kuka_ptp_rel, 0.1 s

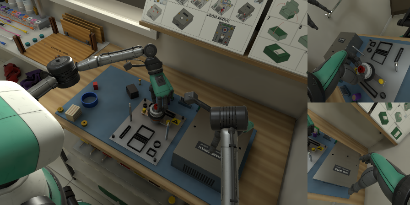R joints 128 54 -91 96 87 -77 33, 582 -207 259, 0 -1 -100, 98 19 0, 96, tips 15 -12 123, 21 106 124, 4 106 125, -13 107 122, -28 104 102. L joints 97 29 -72 63 113 -88 -66, 590 95 111, 0 1 -100, 18 98 1, 33, tips 15 -23 124, 23 -71 125, 7 -71 125, -10 -42 64, -22 -40 58. Torso joints 186. Base. Camera 179 -357 811, 44 50 -75, 78 -62 4

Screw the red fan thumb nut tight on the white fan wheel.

R: PTP_REL {A1 0.03, A2 -0.06, A3 0.02, A4 -0.05, A5 0.01, A6 -0.04, A7 0.00}
L: PTP_REL {A1 0.99, A2 3.75, A3 -2.34, A4 6.63, A5 -3.76, A6 6.62, A7 13.13}
L: GRIP(33.0)
L: SET_ring({ring_x 0.0, ring_y 1.0, ring_z 0.2})
